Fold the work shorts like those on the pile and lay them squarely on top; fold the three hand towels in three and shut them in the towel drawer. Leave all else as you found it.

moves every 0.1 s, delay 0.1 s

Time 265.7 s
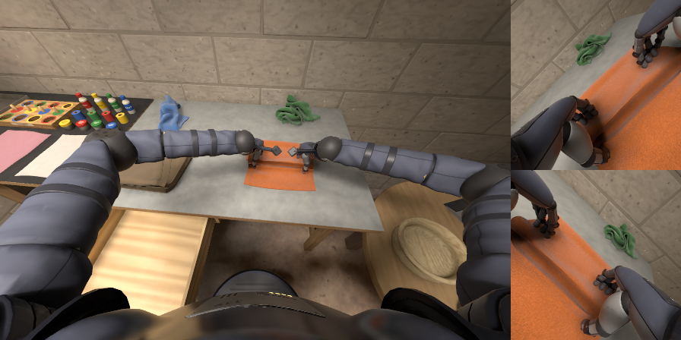C553 R549638363500600502494498600063t515508625i522586625m504585625r488581622l473583611e615571292 L502638368500600502472502404061t514489624i522413625m504414625r487420621l472407608e422569315 E500553

Rt500504500i499495500m500495500r500495500 Lt501496500i499506500m500505501r500505500l500505501
R501505499t500504500i500495500m500495500r500495500 Lt501496500i499506500r500505500l500505500
Rt500504500i500495500m500495500r500495500 L499505499m500505500r500505500l500505500
R501504499t500504500i500495500m500495500r500495500 Lt500496500i500505500m500505500r500505500l500504500
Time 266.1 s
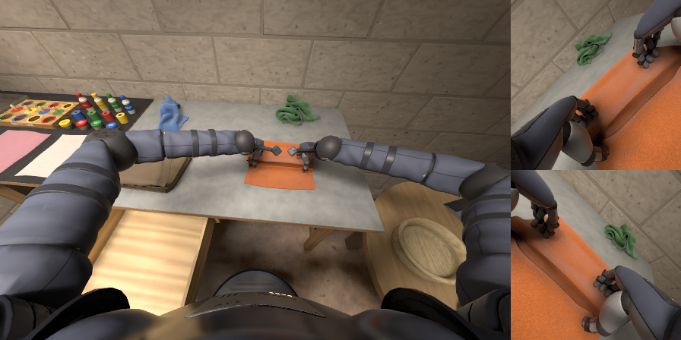C553 R549638363500600501494499600056t515511625i521583625m504581625r488576622l472590609e615570292 L502638368500600502472502404055t515486624i521416625m504416625r487426621l472415609e423569315 E500553

Rt500504500i499495500r500495500 Li500505500m500505500r500505500l500504500
Rt500504500i499495500m500495500r500495500 Lt500496500i499505500r500505500l500504500
Rt500504500i500495500r500495500 Li499505500m500505500r500505500l500504500
Rt500504500i500495500m500496500r500495500 Lt500496500i499505500r500505500l500504500
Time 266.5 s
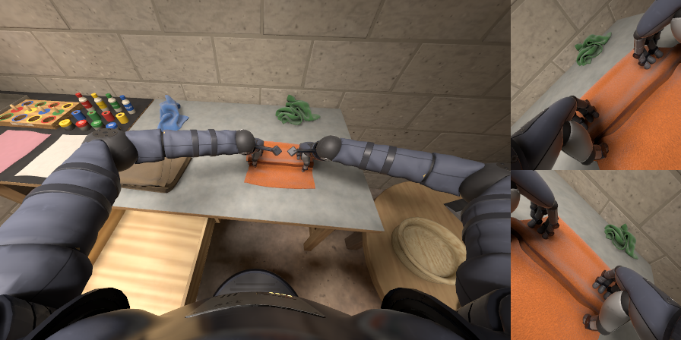C553 R549638363500600501494499600047t515516625i521579625m504577625r488569622l472590609e615570292 L503638368500600502471502404047t515482624i521419625m504420625r487433622l472421609e423569315 E500553

Rt500504500i500495500m500496501r499495500 L498506499t500496500i500505500m500504500r500505500l500504500
Rt500504500i499495500m500496501r500494500 Lt500496500i500501500m500504500r500505500l500504500
Rt500505500i499494500m500495500r500494500 Lt500496500m500504500r500505500l500505500
Rt500505500i499494500m500494500r500494500 Lt500496500i499500500m500504500r500505500l500505500
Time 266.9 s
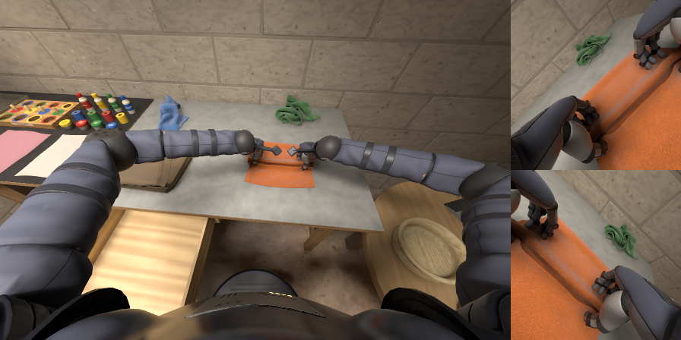C553 R549638363500600501494499600039t515520625i521575626m504573626r488563622l472590609e615570292 L503638368500600502471502404042t515479624i522420625m504423625r487438622l472427609e423569315 E500553

Rt500505500i500494500m500495500r500494499 Lt500496500m500504500r500506500l500505500
Rt500505500i500493500m500495500r500493499 Lt500495500m500504500r500506500l500505500
Rt500506500i500493500m500494500r500494499 L498505499t500495500m500504500r500507499l500506500
Rt500506500i499492500r500495500 Lt500495500m500499500r500507499l501506500
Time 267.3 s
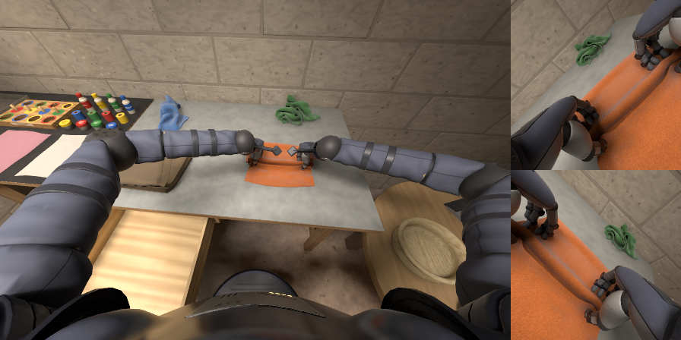C553 R549638363500600501494499600030t515524625i522571626m504568626r488557622l472590609e615570292 L503638368500600502471502404039t515476625i521420625m504424625r487443623l472432609e423569315 E500553

Rt500507499i499492499m500494499r500495500 L498506500t500494500m500499500r500507499l501506500
R503504499t500507499i499491499m500494499r500495500 Lt500494499r500507499l500506500
Rt499507499i500491499m500494500r500494499 Lt499494499l500506500
Ri500492499m500495500r500495499 L498505500t499494499r501504499l500506500
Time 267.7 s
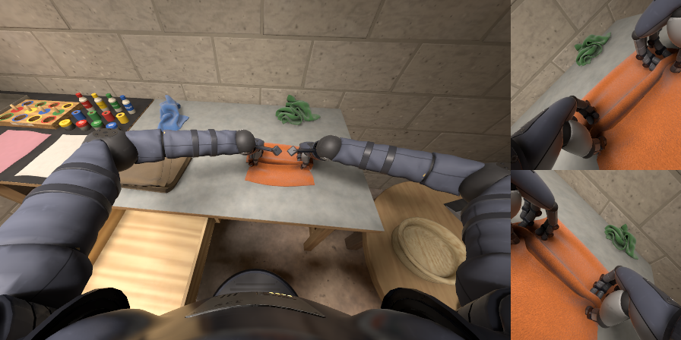C553 R549637363500600501494499600020t516529625i521565626m504563625r487552622l472590609e615570292 L503638368500600501471501404034t516471625i521420625m504424625r487449622l472440609e423569315 E500553

R503505499t499501499i500497499m500494499 Ll500506500
Rm500493499 Lt499496500l500506500
Rm499496499 Lt499496500l501505500
R503505499t500516496i499490498m500496498r500504500 Lt499495500
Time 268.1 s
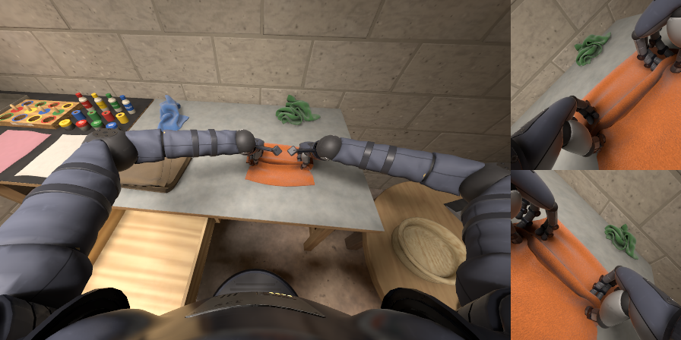C553 R549637363500600501494499600018t516527625i521562626m504559626r487549622l472590609e615570292 L503638368500600501471501404030t516467625i521420625m504424625r487451622l472449610e423569315 E500553

Rt501528491i499484495m500493496l501499500 Lt499494499
Rt503536485i499480492m500490495 Lt499493499
Rl501498501
Rt502532485l500497501 Lt499494499
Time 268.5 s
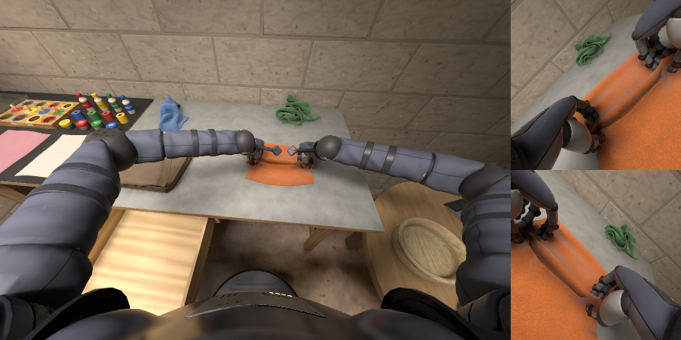C553 R549637363500600501494499600010t517533624i521559626m504559625r487553622l472589609e615570292 L503638368500600501471501404027t516464625i521420625m504424625r487451622l473451610e423569315 E500553

Ri498481492 Lt500494499
R503505500m501490496r500499500l500499500 Lt500494499
Rt502532485 Lt499494499
Rl501500500 Lt500491497i500504500m500501500r500482500l498486501
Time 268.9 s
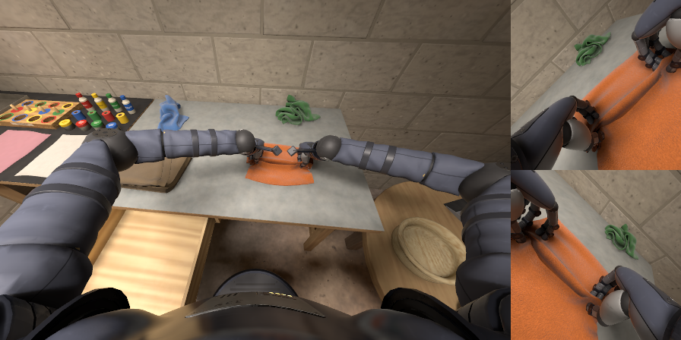C553 R549638363500600501494499600009t517534624i520559625m504559625r487553622l472587610e615570292 L503638368500600501471501404024t516461625i521420625m504424625r487451622l473451610e423569315 E500553

Rl501499500 Lt502479491i499511499m500505499r500477499l500475500
Lt503469484i499517497m500509498
Lt503473485i499517497m500509498
Lt503480488
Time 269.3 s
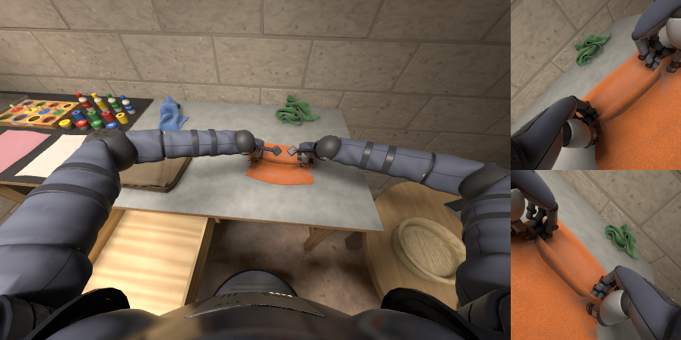C553 R549638363500600501494499600009t517534624i520559625m504558625r487553622l472586610e615570292 L503638368500600501471501404006t516446620i521425625m504426624r487429621l473427610e423569315 E500553

Lt503481489
hold
Li499515497
Ll500501500
Lm500508499
hold
Lr500501500
Lt503480489i499516497m500509498
R503499500499502500500 L497499501498501501500
R503491500499504500500 L496491500498502501500t503480488
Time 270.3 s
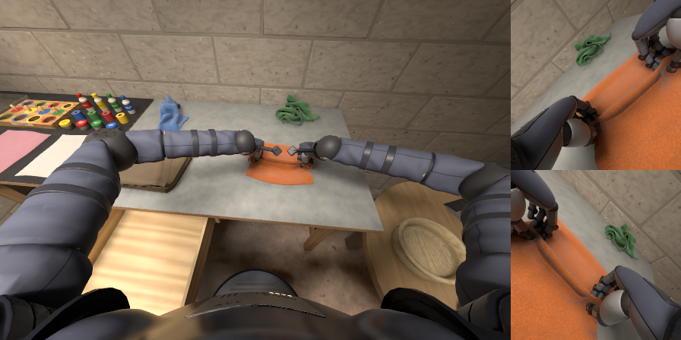C553 R549637363500600501494499600009t517534624i520559625m504559625r487553622l472586610e615570292 L503638368500600501471501404005t516446620i521425625m504426625r487429621l473427610e423569315 E500553

R502485501499505500500 L496484500498503501500
R501481501499505500500m500490495 L497480500499504501500
R501479500 L497478499
R502479500500500499500 L498478498500499501500
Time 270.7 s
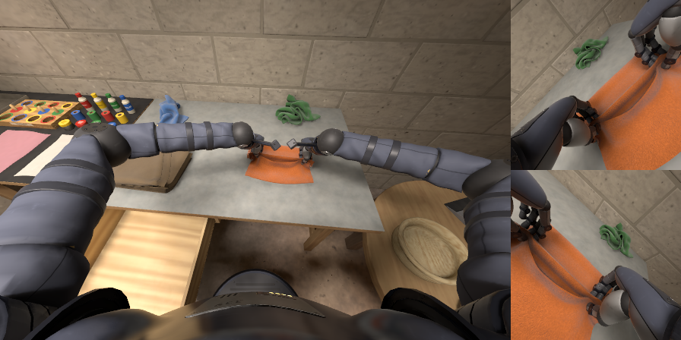C553 R549630362499600499500501600009t516535624i520559625m504558625r487553622l472586610e615568292 L502630367499600499466499406005t517446620i521426625m504426625r487429621l473427610e420564314 E500553

R503479501500498499500 L498479498
R503479501 L498479498500498500500e498487501
R502485500500499500500 L498485498500498500500e499488501
hold
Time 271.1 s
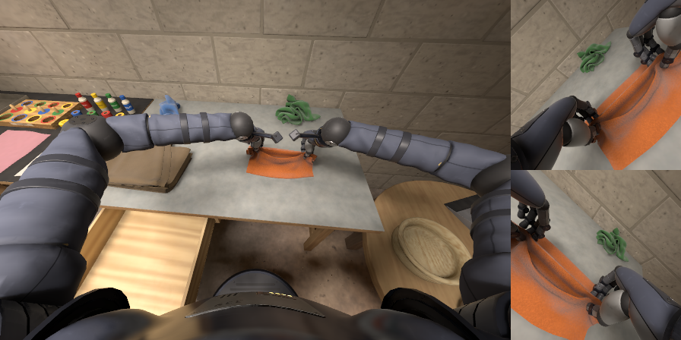C553 R549623363500600499498501600009t516535624i520559625m504558625r487553622l472586610e616565292 L502623366499600499468499405005t516446620i521426625m504426625r487429621l473427610e419560314 E500553

L498499500
Ri500480492
hold
hold
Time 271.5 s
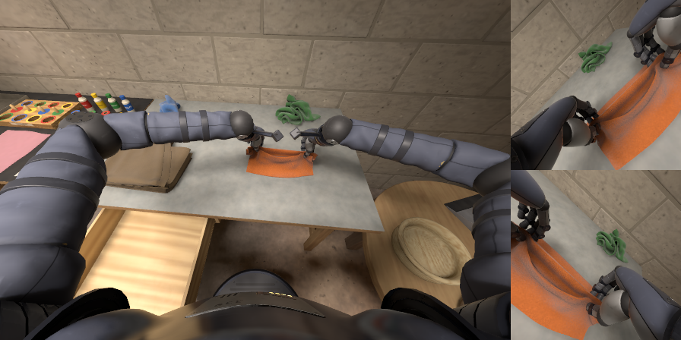C553 R549622363500600500497500600009t517534624i522558626m504558625r487553622l472586610e616564292 L502622365499600499468499405005t516446620i521426625m504426625r487429621l473427610e419559315 E500553

Rm501490496r500498499
R502496500 L498496500500499500500
R501486500500499499500t501533485 L498485499500498500500
R501475499500498499500e501486501 L498475497500498500500
R501470499500498499500 L498470495501498500500
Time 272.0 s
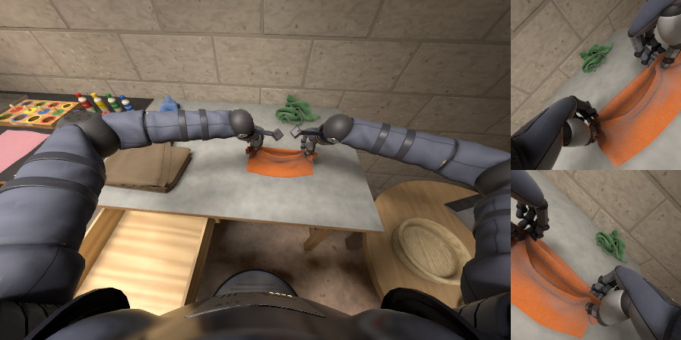C553 R549620362500600499497501600008t518534624i523558626m504557625r487552622l472586610e616563292 L501620365499600499469499405005t516446620i521426625m504426625r487429621l473427610e419558314 E500553

R500471498500498500500t501533484 L498470494501497500500
R500472497500498500500m500490495r501498500 L498471494
R500471496 L498471494500498500500
R499471494500499499500 L497472492l500501500
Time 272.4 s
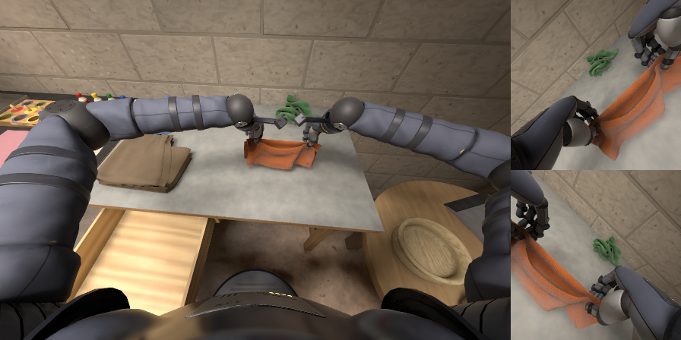C553 R549608362500600500494500600008t519535624i523558626m504557625r487552622l472586610e617558291 L501608363500600500472500404005t516446620i521426625m504426625r487429621l473427610e417552314 E500553

R499474494 L497475492500499500500e497483498
R500485496500499500500i497480492 L498486495
R501495498 L499495499
hold
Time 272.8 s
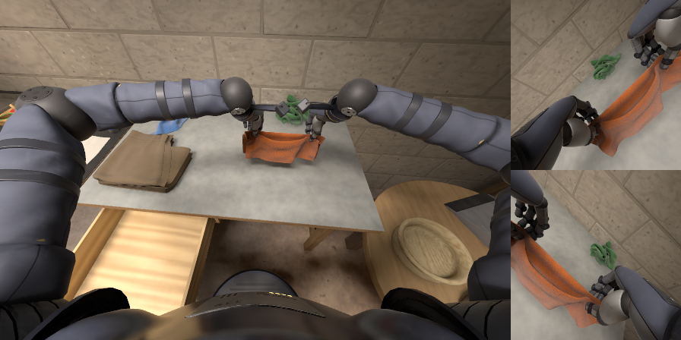C553 R548598360500600500492500600008t519535624i524558626m503557625r488552622l473586610e618554291 L501598360500600500473500404005t516446620i521426625m504426625r487429621l473428610e416546314 E500553

hold
Ri496480491
hold
hold
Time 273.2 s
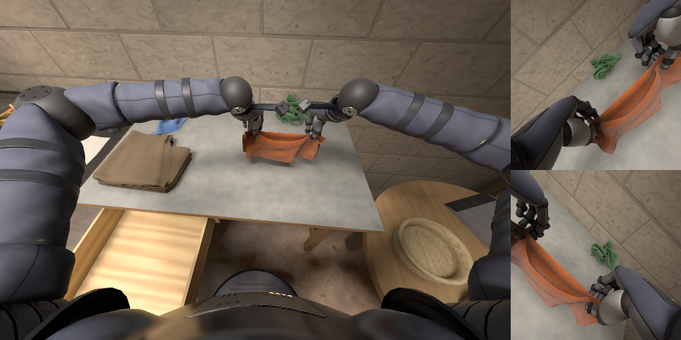C553 R548598360500600500492500600008t520534624i525557626m503556625r488552622l473586610e618554291 L500598360500600500473500404005t516446620i521426625m504426625r487429621l473428610e416546313 E500553

hold
hold
hold
hold
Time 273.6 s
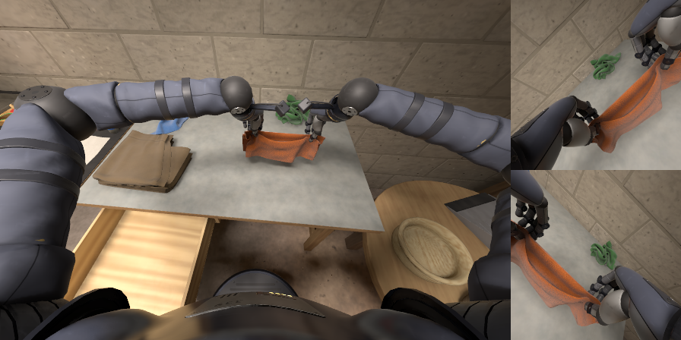C553 R548598360500600500492500600007t520534624i525557626m503556625r488552622l473586610e618554291 L500598360500600500473500404005t516446620i521426625m504426625r487429621l473428610e416546313 E500553

hold
hold
hold
hold
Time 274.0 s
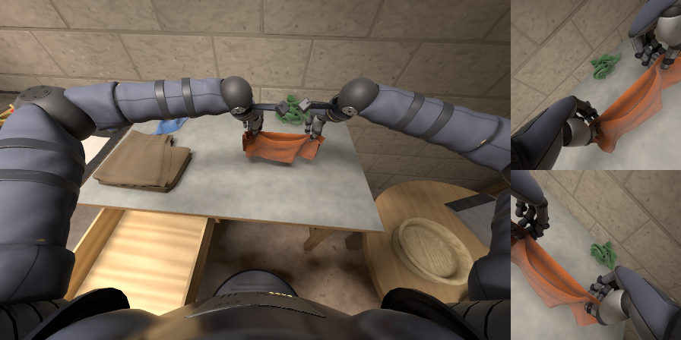C553 R548598360500600500493500600007t520534624i525557626m503556625r488552622l473586610e618554291 L500598360500600500473500404005t516446620i521426625m504426625r487429621l473428610e416546313 E500553

hold
hold
hold
hold
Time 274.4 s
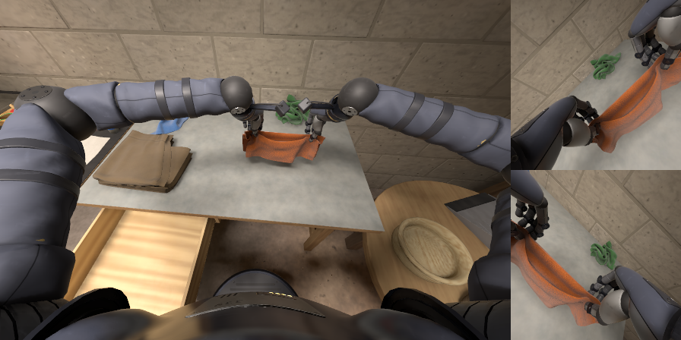C553 R548598360500600500493500600007t520534624i525557626m503556625r488552622l473586610e618554291 L500598360500600500473500404005t516446620i521426625m504426625r487429621l473428610e416546313 E500553

hold
hold
hold
hold
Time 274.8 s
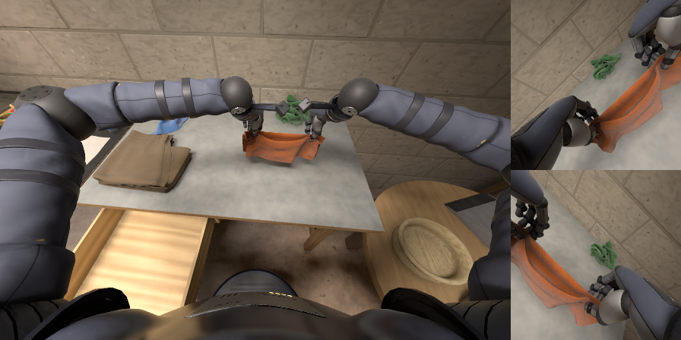C553 R548598360500600500493500600007t520534624i525557626m503556625r488552622l473586610e618554291 L500598360500600500473500404005t516446620i521426625m504426625r487429621l473428610e416546313 E500553

hold
hold
hold
hold
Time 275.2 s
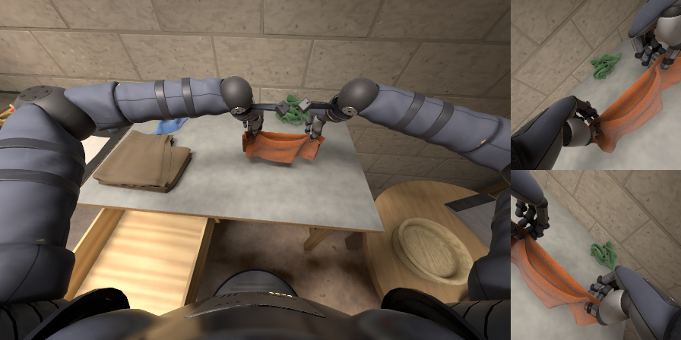C553 R548598360500600500493500600007t520534624i525557626m503556625r488552622l473586610e618554291 L500598360500600500473500404005t516446620i521426625m504426625r487429621l473428610e416546313 E500553

R498491501500496500500 L498491495500496500500
R495483501500493500500e500490501 L497483490500493500500
R494478500500492500500 L496479487500492500500
R493479500500492500500 L495480486500492500500
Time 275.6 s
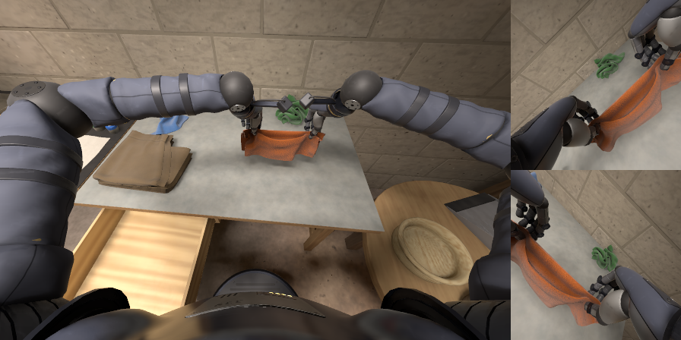C553 R547594360501600500486500599007t521534624i525557626m503556625r488551622l473586610e618553291 L500594357500600500480500402005t516446620i521426625m504426625r487429621l473428610e415544313 E500553

R491480501500491500500 L494480487500491500500
R490482502500490500500 L493481487499491500500
R489482502500490501500r500499499 L492482487499491500500
R489483501500491501500 L492484486500491501500
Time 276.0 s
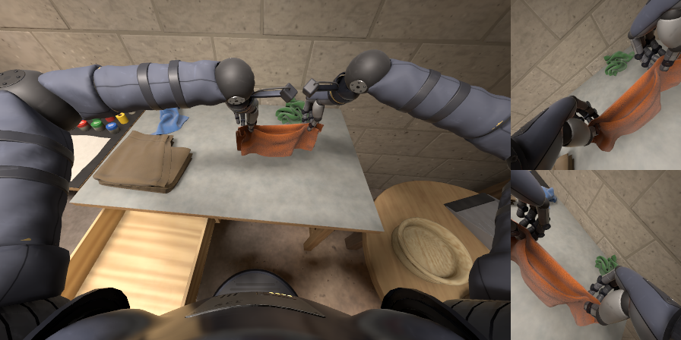C553 R543586361501600500473500596007t522534624i525557626m503555625r488551622l473586610e617550292 L497585352500600500493500400005t515446620i521426625m504426625r487429621l473428610e415539312 E500553

R493489500500494500500 L495490491500494501500
hold
R500500501
hold
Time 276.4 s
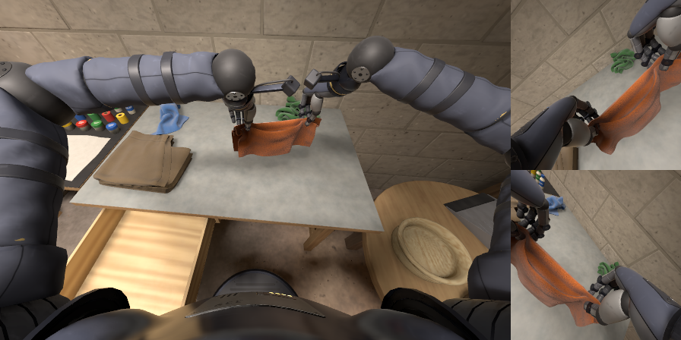C553 R541582361500600500466500594007t522534624i525557626m503555624r488551622l473586610e615548294 L495582349500600500500500400005t514446620i521426625m504426625r487429621l473428610e415537312 E500553

hold
hold
hold
hold
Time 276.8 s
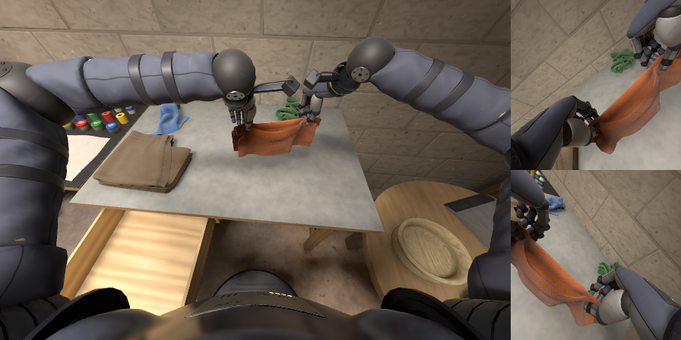C553 R541582361500600500467500594007t522534624i525557626m503555624r488551622l473586610e615548294 L495582349500600500500500400005t514446620i521426625m504426625r487429621l473428610e415537312 E500553

B500500504
B500500512
B500500521
R498499500 L498499500 B500500529
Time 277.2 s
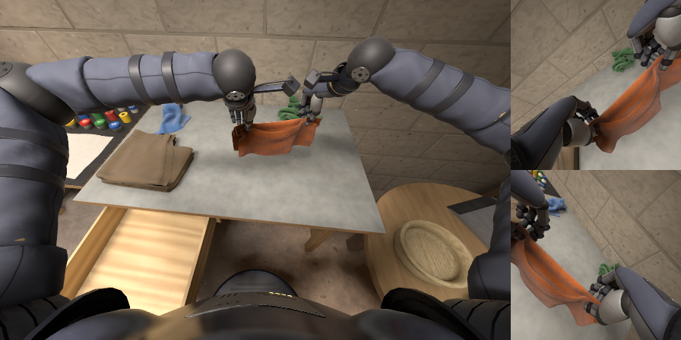C553 R541582361500600500467500594007t522534624i525557626m503555624r488551622l473586610e615548294 L495582349499600500500500400005t514446620i521426625m504426625r487429621l473428610e414537312 E500553

B500500536
B500500543
R499500500 L499500499t505480488 B500500550
B500500556
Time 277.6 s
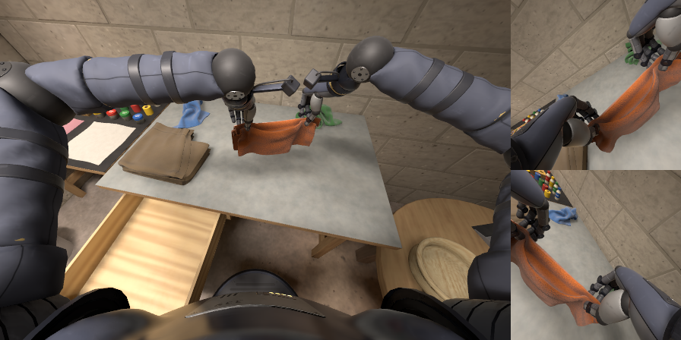C553 R541582361500600500467500594007t523534624i525557626m503555624r488551622l473586610e616548292 L495582349500600500500500400005t514446620i521427625m504426625r487429621l473428610e416537313 E500553

L498500500 B500500562
B500500567
R499499499500499500500 B500500572
L499500499500499500500 B500500576
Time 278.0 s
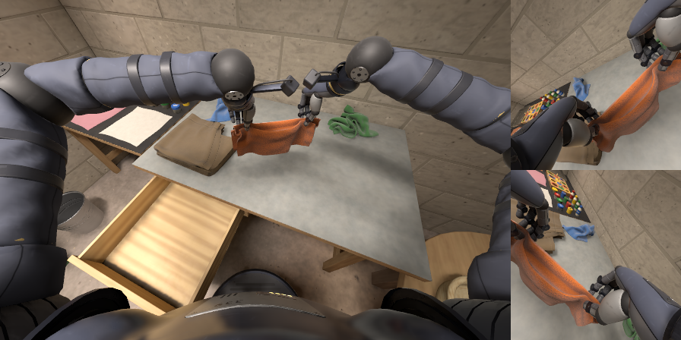C553 R540582361500600500467500594006t524535624i525557626m503554624r488551621l473586610e617548291 L495582349500600500500500400005t513446620i521427625m504426625r487429621l473428610e417537314 E500553

Rt496533484 B500500579
R499500500 B500500582
Lm500510497 B500500584
Rm501493497 B500500585
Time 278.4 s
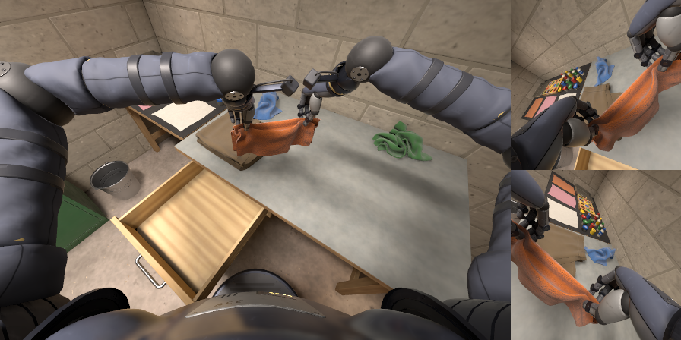C553 R540582361500600500466500594006t525535624i525557626m503554624r488550621l473586610e617548290 L495582349500600500500500400004t512446620i521427625m504426625r487429621l473428610e417537314 E500553

Lr500501500 B500500584
B500500584
Rr500499500 B500500583
B500500581
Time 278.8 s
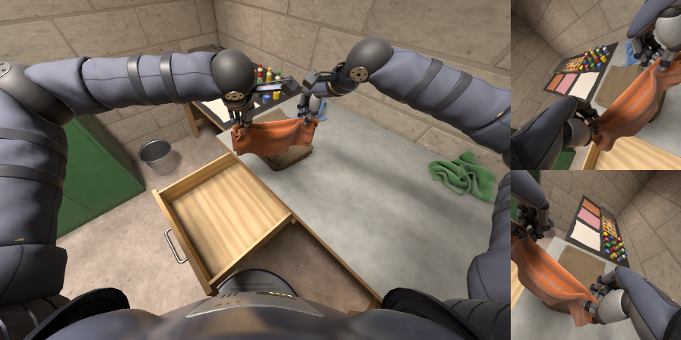C553 R540582361500600500466500594005t527535624i525557626m503552624r488550621l473586610e615548294 L495582349500600500500500400004t511446620i522428625m504426625r487430621l473428610e414537312 E500553

B500500578
B500500574
B500500570
R501499499t493533485 B500500565
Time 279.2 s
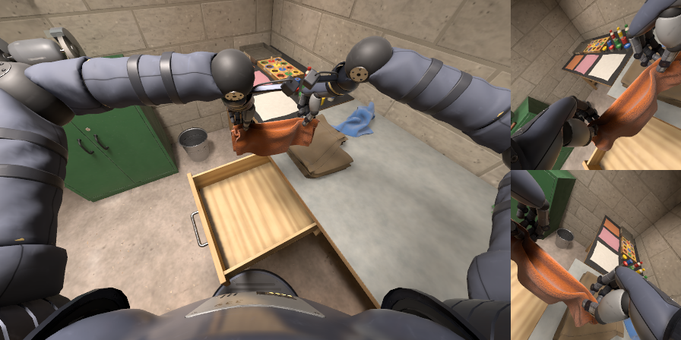C553 R540582361500600500466500594004t527536624i525557626m503552624r488550621l473586610e617548291 L495582349500600500500500400004t510446620i522428625m504426625r487430621l473428610e417537314 E500553

B500500559
Ri494480491m501494497 B500500553
Ri494479491r500499500 L501499500 B500500547
R502500500 L501499500500500500500 B500500540
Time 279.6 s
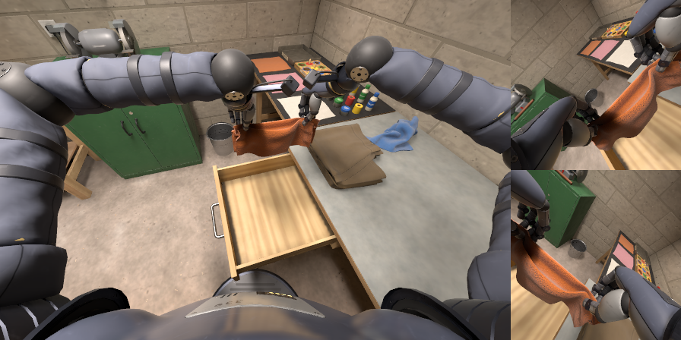C553 R540582361500600500466500594001t525539624i517559626m504551623r488549621l473586610e615548294 L495582349500600500500500400004t510446620i522428625m504426625r487430621l473428610e415537312 E500553

Ri502477491 B500500532
B500500524
R502500499 L501500499 B500500516
R502500499t488532485i490480492m500495498r500499500 Lt509480488 B500500508
